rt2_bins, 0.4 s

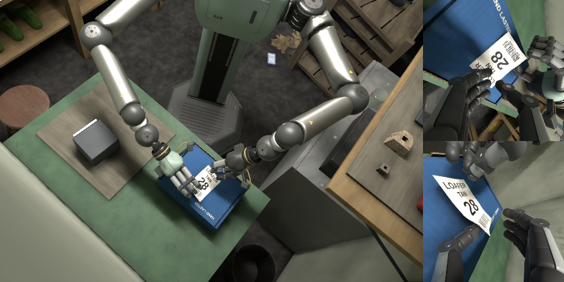R 702 14 131, 43 80 -41, 54 14 83, 36, tips 0 -28 145, 23 26 147, 0 26 146, -23 26 146. L 627 81 145, 16 -50 -85, 27 -81 52, 6, tips 0 12 145, 23 -12 147, 0 -12 147, -23 -12 147. Base. Camera 1019 -38 1197, -43 7 -90, -21 96 17

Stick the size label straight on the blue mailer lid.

0 134 133 126 127 127 146 182 128 128 128 128 128 128 128 128 128 128 128 128 128 128 128 128 128 128 241 128 128 128 128 128 128 128 128 128 128 128 128 128 128 128
